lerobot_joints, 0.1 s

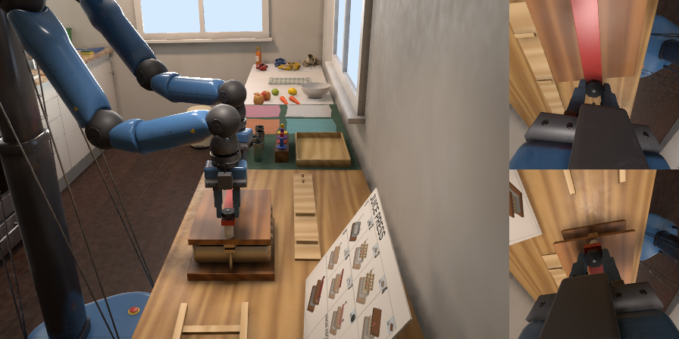R joints 18 24 81 0 -105 71, 550 -368 191, 0 0 -100, -100 -1 0, 31. L joints -36 41 53 0 -94 -71, 552 -123 192, 0 0 -100, -96 29 0, 31. Torso joints 840. Base. Camera 654 -1320 709, -4 92 -40, 100 3 -3
{"right_j1.pos": 18.1, "right_j2.pos": 23.7, "right_j3.pos": 81.4, "right_j4.pos": 0.1, "right_j5.pos": -105.4, "right_j6.pos": 71.1, "right_grip.pos": 33, "left_j1.pos": -35.7, "left_j2.pos": 40.6, "left_j3.pos": 52.8, "left_j4.pos": 0.0, "left_j5.pos": -93.7, "left_j6.pos": -70.9, "left_grip.pos": 33, "t1.pos": 840.0, "forward.pos": 0.0, "left.pos": 0.0, "turn_left.pos": 0.0}

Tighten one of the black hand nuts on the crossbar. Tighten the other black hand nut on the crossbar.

{"right_j1.pos": 18.3, "right_j2.pos": 24.1, "right_j3.pos": 80.7, "right_j4.pos": 0.1, "right_j5.pos": -105.1, "right_j6.pos": 74.0, "right_grip.pos": 1, "left_j1.pos": -35.9, "left_j2.pos": 41.0, "left_j3.pos": 52.0, "left_j4.pos": 0.0, "left_j5.pos": -93.3, "left_j6.pos": -72.1, "left_grip.pos": 1, "t1.pos": 840.0, "forward.pos": 0.1, "left.pos": 0.0, "turn_left.pos": 0.0}
